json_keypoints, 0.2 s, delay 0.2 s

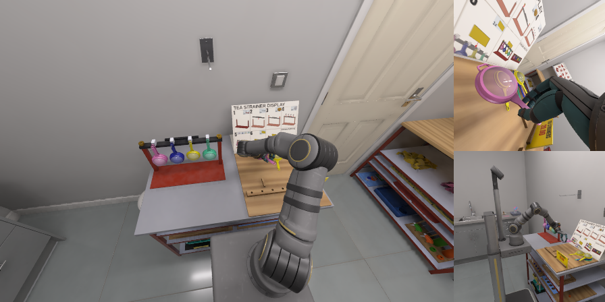R 499 -146 934, -9 -37 -92, 44 -85 29, 11, tips 13 27 105, 18 50 106, 3 50 105. Base. Head -8 47. Camera 19 147 1554, 67 -9 -73, -14 -99 0
{"arm": {"points": [510.0, -101.9, 1045.3, 492.2, -133.2, 929.8, 505.5, -159.2, 938.8], "thumb": [12.8, 26.8, 104.5], "index": [17.7, 49.9, 105.6], "middle": [3.4, 49.9, 105.0]}, "base": [0.0, 0.0, 0.000], "head": [-0.139, 0.821]}

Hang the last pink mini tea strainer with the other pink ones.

{"arm": {"points": [444.1, 67.8, 1047.2, 449.5, -11.0, 956.3, 466.4, -17.3, 964.9], "thumb": [13.8, 36.8, 101.5], "index": [17.5, 43.3, 103.2], "middle": [3.5, 46.6, 103.5]}, "base": [0.0, -0.3, 0.000]}
